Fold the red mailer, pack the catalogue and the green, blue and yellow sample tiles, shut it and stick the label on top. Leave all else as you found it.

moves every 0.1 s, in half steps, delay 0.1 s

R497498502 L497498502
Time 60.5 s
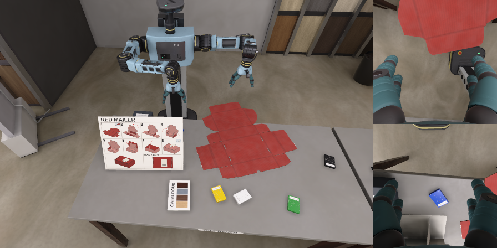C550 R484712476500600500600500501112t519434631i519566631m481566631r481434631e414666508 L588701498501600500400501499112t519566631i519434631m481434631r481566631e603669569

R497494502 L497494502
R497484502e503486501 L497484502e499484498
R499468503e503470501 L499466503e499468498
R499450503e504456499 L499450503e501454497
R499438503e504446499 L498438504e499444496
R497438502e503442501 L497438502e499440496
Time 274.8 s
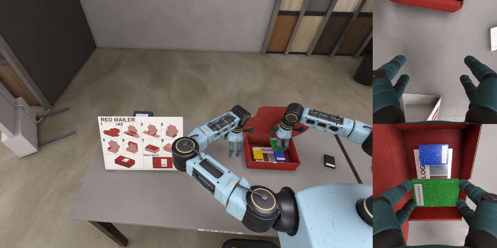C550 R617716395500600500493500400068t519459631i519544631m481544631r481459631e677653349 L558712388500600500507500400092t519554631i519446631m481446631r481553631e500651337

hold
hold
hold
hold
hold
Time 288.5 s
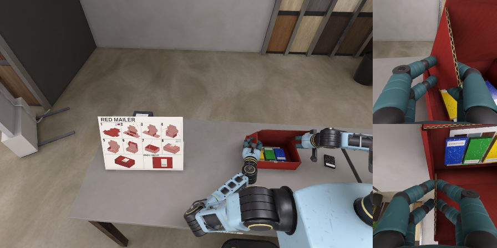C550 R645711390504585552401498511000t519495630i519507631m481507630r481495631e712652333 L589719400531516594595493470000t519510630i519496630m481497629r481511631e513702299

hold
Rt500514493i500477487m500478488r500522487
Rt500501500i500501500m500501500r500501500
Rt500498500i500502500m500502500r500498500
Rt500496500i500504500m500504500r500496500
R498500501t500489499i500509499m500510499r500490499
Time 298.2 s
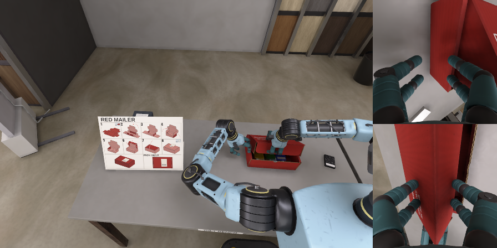C550 R609714389504594535490535407051t519467631i519534631m481534631r481467631e678643349 L578732395554584496584446495040t519528631i519472631m481472631r481529631e512685330

R499546474541500496500i500497500
R500538478532500497500r500501500 Lr500493500
R501524487520500498500m500497500
Rr500502500
Rr500503500
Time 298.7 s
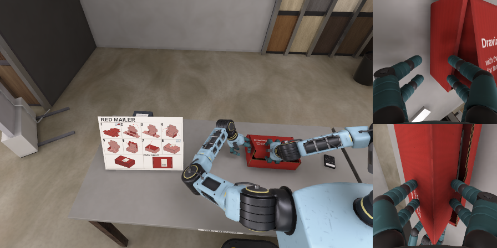C550 R609722386506583556492556418051t519465631i519533631m481533631r481465631e675645350 L578732395554584495584446495040t519528631i519472631m481472631r481529631e512685330

R502500499t500502500 Lr500493499
Rt499503500i500498501r500504500
R502500499496500501500 Lr500492499
R502500496480500502500r500504499 L501506497
R502502492459500504500t500503500m500497499r500505499 L497498499
R501504487446500506500 L485472503502502503500
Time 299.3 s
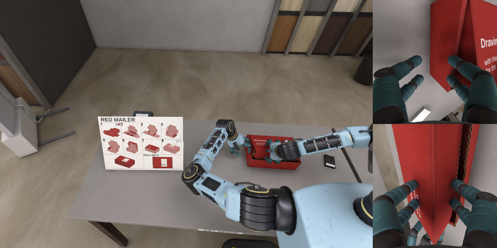C550 R609722385506586551492551415052t518466631i519534632m481533632r481465631e676645350 L578732395554584495584446495040t519528631i519472631m481472631r481529631e512685330

R500508486441500509500t501504500i500497499 L468442507502504503500
R501512487442500508500 L450418508501506502500r500502500
R501516487447500507500i500500499m500499500r500506499 L437414504r500505500
R502518492453500506500m500501501 L430426497
R500520493460500506500i500502500r500503500 L434442492500502500500r500504500
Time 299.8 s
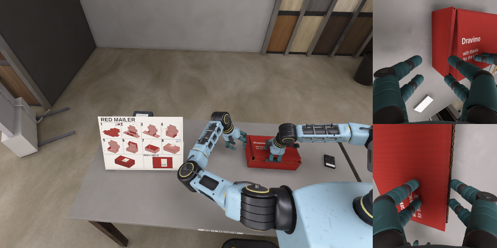C550 R609724382502599513490513401048t519467631i519531631m481531631r481469630e677649349 L569720397553585495584447492040t519528631i519472631m481472631r481525631e508680331

R501522494469500504500t500503499m500502500 L454464493
R502522496480500502500r500498501 L475482495
R503516498489500502500r500497501
Rt499500500r500496501
R503506498t500498501
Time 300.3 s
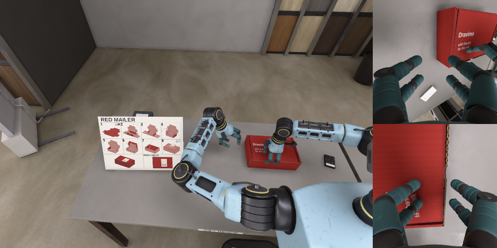C550 R608728382500600495490495401047t519470630i519533631m481533631r481471631e674654349 L561714396553585494584447492040t519528631i519472631m481472631r481528631e503676329

Rt500497501r500495501
Rr500494501
Rt500497500
Rt500497500r500494500
Rt500496500r500493500
Rt500496501r500493501 L503500501
Rr500493501
hold
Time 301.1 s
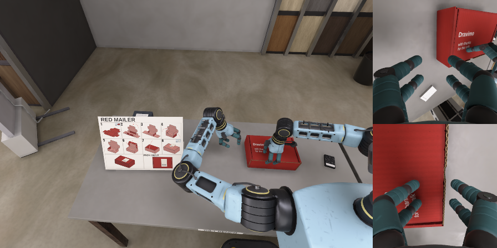C550 R608728381500600496490496401048t519468631i519533631m481533631r481468631e674654349 L561714396553585494584447492040t519528631i519472631m481472631r481528631e503676329

Rt500496501 L503500501
Rr500494501
R503506501497500499500r500494501
Rt500496501
R503482501t500511500i500488500m500488500r500510501 Lt499495500i500505500m500505500r500496500
R503440501t500512500r500512500e507466503
R508410494496506505500i500489500m500489500r500512500e519454504 L500498493507512503500t500495500m500505500r500496500
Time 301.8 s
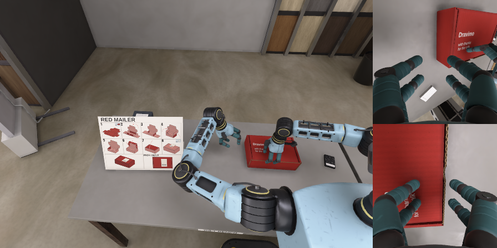C550 R608726382500600495490495401040t519472632i519528631m481528631r481470632e674654349 L561714396553585494584447492035t519525631i519474631m481474631r481527631e504676329

R517404486491516511500m500495500r500507499 L499496481515532507500t500495500i500505500m500505500r500496500
R528428474484526519500t500506498i500491497m500492498r500510497 L497496468525558512500i500504500m500504500r500496500
R538456467477536526500t500501500i500499500m500499500r500502500 L498496458533580516500i500504500m500503500r500496500
R544476462471542532500 L497498453537594518500i500501500r500499500
R548486460469544536500 L496496452541600520500t500495499i500507499m500508498r500494499
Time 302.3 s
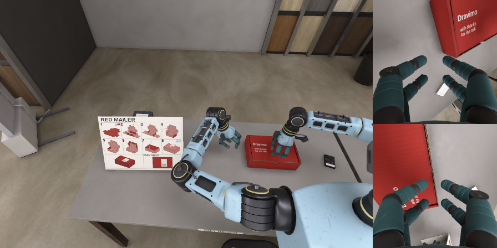C550 R612711378487598487476484404020t519481631i519518630m481519630r481482630e684647348 L560714391544589491579457456023t519519631i519480631m481480631r481521631e503675329

R548488457469546536500 L494496449541602520500t500499500i500501500m500501500r500498500
R547490455468546534500 L493496447541604520500t500501500e478478489
R543490453468546534500 L493498447540604519500
R540492453469546536500e587528433 L493498447537604518500
R536494453467550537500e584528425 L493498447530606516500m500499500
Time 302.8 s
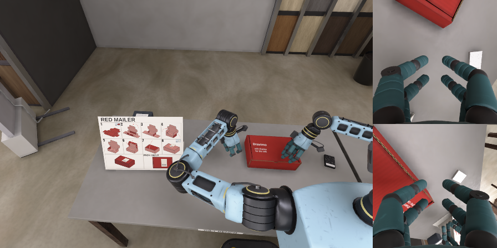C550 R621708369457587475455455423023t519480631i519520631m481520631r481480631e704654338 L558713381523597494528488405021t519519631i519482631m481482631r481519631e498672326

R532498451465552541500e578526419 L493498447522608514500
R526500450462556543500 L491498448515612511500
R521502449462556543500 L491498448511612509500
R520504448462556543500 L491498448510612510500
R517504447462556543500 L490498446510612510500
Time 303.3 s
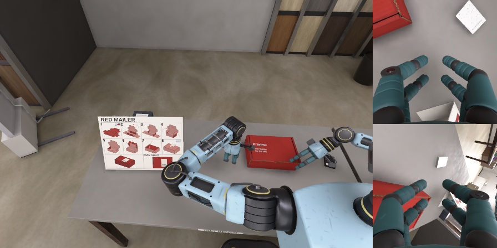C550 R626708359425562479449425458023t519480631i519520631m481520631r481480631e721659321 L556713371510599497451502413022t519519631i519482631m481481631r481519631e494668322

R517504447463558545500 L490498446510612510500
R516502445461558546500 L491498448510612510500
R513502455469548536500 L494498456508592509500
R510502472480528524500 L495500472505558507500
R504502488492512510500
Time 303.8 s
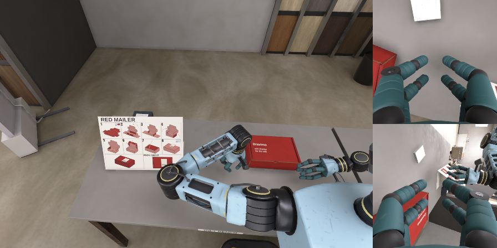C550 R629707349406534501466406498023t519480631i519520631m481520631r481480631e731662300 L555713360501600500404501471022t519519631i519482631m481481631r481519631e491664319

hold
hold
hold
hold
hold
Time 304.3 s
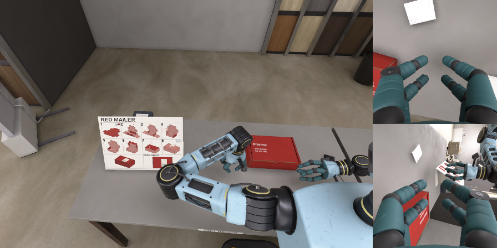C550 R629708349405531503469405501023t519480631i519520631m481520631r481480631e732662297 L554713360500600500403500477022t519519631i519482631m481481631r481519631e490664318

L499498496
L498498497
hold
L498498497
hold
hold
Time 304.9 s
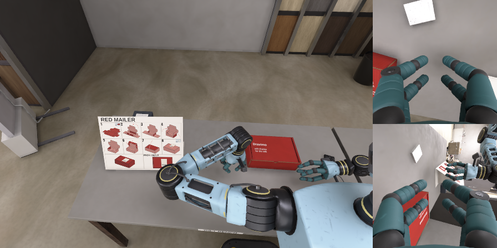C550 R629708349405531503469405501023t519480631i519520631m481520631r481480631e732662297 L554713360500600500403500477022t519519631i519482631m481481631r481519631e490664318

L501500497
hold
B499502500
B499506500
B497511500
B496516499
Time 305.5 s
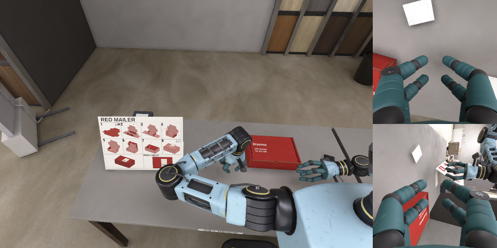C550 R628708348405531503469405501023t519480631i519520631m481520631r481480631e731662297 L553713359500600500403500477022t519519631i519482631m481481631r481519631e489664318

B495520499
B494525499
B492530500
B491534500
B491538499
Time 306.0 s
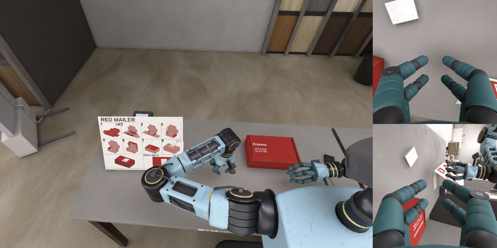C550 R616708346405531503469405501023t519480631i519520631m481520631r481480631e720662294 L540713357500600500403500477022t519519631i519482631m481481631r481519631e478664316

B490542499
B488546499
B487550499
B487553498
B486557498
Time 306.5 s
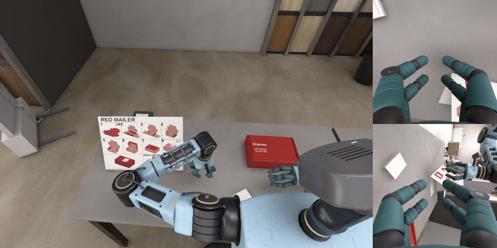C550 R592708342405531503469405501023t519480631i519520631m481520631r481480631e697662290 L517713353500600500403500478022t519519631i519482631m481481631r481519631e455664312

B485560499
B484563499
B484565499
B483567498
B483569498
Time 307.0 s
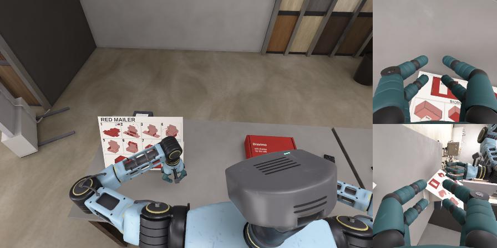C550 R560708336405531504469405501023t519480631i519520631m481520631r481480631e665662284 L485713348500600500402500478022t519519631i519482631m481481631r481519631e424664307

B482571498
B482572499
B481573499
B481574498
B481575498
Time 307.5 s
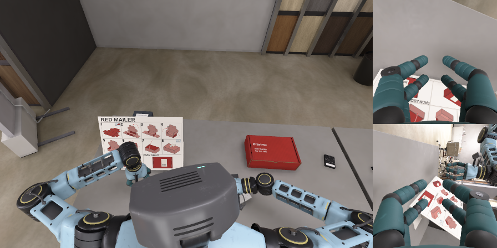C550 R522708330405531505469405501023t519480631i519520631m481520631r481480631e628662277 L447713342500600500402500479022t519519631i519482631m481481631r481519631e386664302

B482575498
B482574499
B482574498
B481573498
B482572498
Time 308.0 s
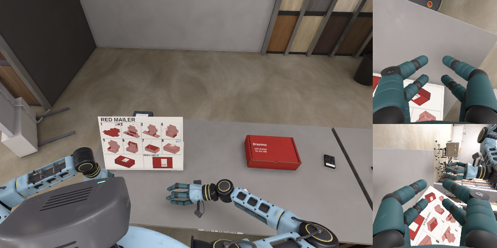C550 R483708323405531505469405502023t519480631i519520631m481520631r481480631e589662270 L408713336500600500402500479022t519519631i519482631m481481631r481519631e347664296

B482571499
B483569499
B483567498
B484565498
B484563498
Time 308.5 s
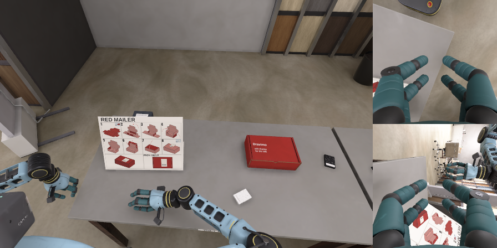C550 R447708318405531506469405502023t519480631i519520631m481520631r481480631e552662264 L372713331500600500402500480022t519519631i519482631m481481631r481519631e310664291

B485559499
B486556499
B487553499
B487550499
B488546499
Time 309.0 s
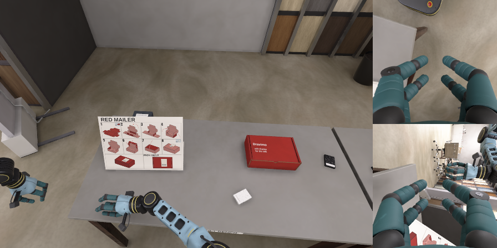C550 R417708313405531506469405502023t519480631i519520631m481520631r481480631e521662258 L342713327500600500402500480022t519519631i519482631m481481631r481519631e280664287

B490542499
B491537499
B492533499
B492529499
B494525499
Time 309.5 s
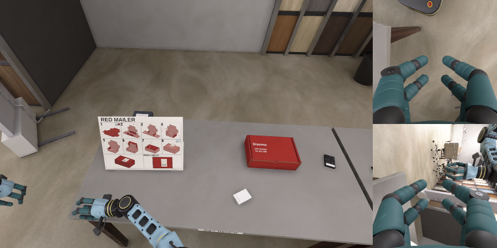C550 R397708310405531507469405502023t519480631i519520631m481520631r481480631e499662255 L322713324500600500402500481022t519519631i519482631m481481631r481519631e258664285

B495520500
B496515500
B497510500
B499506500
B500503498
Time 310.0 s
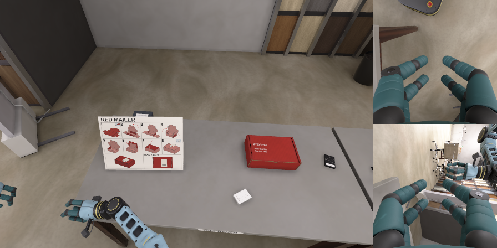C550 R388708309405531507469405502023t519480631i519520631m481520631r481480631e489662253 L313713323500600500402500481022t519519631i519482631m481481631r481519631e248664283

B500505494
B500510487
B500516480
B500521472
B500527465
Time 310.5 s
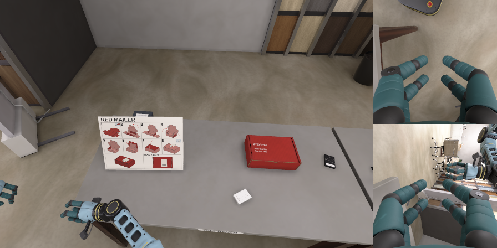C550 R387708308405531511469405503023t519480631i519520631m481520631r481480631e486662249 L313713325500600500401500485022t519519631i519482631m481481631r481519631e246664288

B501532459
B501537453
B501541446
B502546440
B503550436
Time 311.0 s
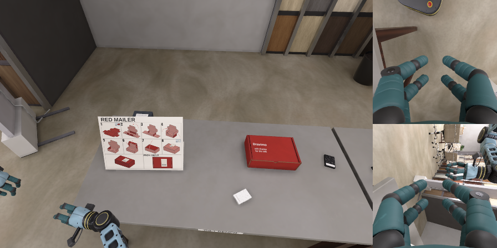C550 R382708306409531526470405508023t519480631i519520631m481520631r481480631e471662233 L312713335500600500400500502022t519519631i519482631m481481631r481519631e240664308

B503553431
B503556427
B503560422
B504563419
B504564416
